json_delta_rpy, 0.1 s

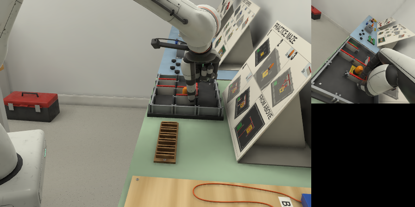R 641 180 49, 4 7 -100, 41 91 8, 0, tips 21 56 176, 24 80 178, 9 64 89, -14 61 79, -31 59 72. Camera 297 -704 442, 23 88 -41, 97 -24 1

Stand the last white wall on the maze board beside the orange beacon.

{"arm": {"position": {"x": 0.3, "y": -0.4, "z": 1.1}, "index": {"index_x": 0.0, "index_y": -1.7, "index_z": -1.0}}}
